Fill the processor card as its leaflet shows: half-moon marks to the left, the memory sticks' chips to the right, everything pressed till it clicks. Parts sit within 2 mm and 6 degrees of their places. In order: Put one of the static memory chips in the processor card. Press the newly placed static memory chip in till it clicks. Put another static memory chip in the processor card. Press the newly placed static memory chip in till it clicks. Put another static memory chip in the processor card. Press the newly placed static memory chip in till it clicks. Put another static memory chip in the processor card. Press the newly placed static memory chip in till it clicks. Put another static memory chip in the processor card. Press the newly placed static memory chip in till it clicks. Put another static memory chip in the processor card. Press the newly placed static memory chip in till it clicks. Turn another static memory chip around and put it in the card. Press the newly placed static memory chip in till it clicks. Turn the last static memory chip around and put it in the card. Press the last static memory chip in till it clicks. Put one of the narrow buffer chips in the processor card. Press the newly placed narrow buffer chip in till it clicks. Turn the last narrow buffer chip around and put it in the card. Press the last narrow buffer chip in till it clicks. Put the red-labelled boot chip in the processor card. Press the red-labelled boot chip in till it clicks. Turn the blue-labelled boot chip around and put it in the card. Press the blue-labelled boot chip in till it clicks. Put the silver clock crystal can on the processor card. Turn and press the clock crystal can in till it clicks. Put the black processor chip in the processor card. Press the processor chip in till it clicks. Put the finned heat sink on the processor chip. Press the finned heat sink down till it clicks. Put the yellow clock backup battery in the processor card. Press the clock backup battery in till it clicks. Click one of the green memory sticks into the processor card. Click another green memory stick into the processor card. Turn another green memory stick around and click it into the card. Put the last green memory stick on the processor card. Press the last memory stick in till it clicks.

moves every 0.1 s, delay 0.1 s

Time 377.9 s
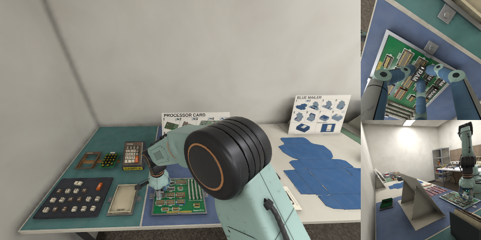C534 R476664333500600500495500600022t500480647i515510646m483510646e518544284

R500502500
R499505500
R499506500
R500506500
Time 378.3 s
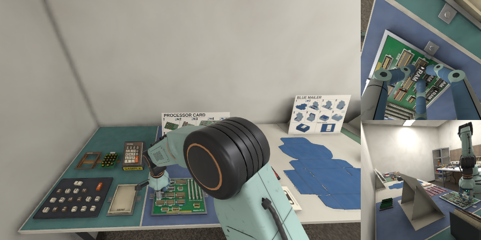C534 R476665333500600500495500600022t500480647i515510646m483510646e518544284

R500505500500501500500
R500504500i500498499m500499500
Rt500501500i500499500
Rt500499500i501501500m499501500
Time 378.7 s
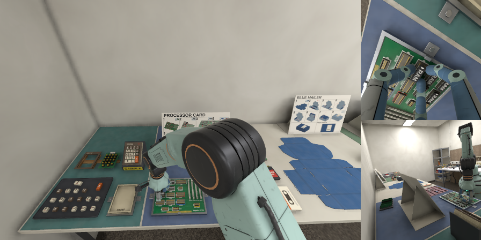C534 R476667333500600500496500600022t500480647i515510646m483510646e517545285

Rt500497500i503502500m498501500
hold
hold
R500499500
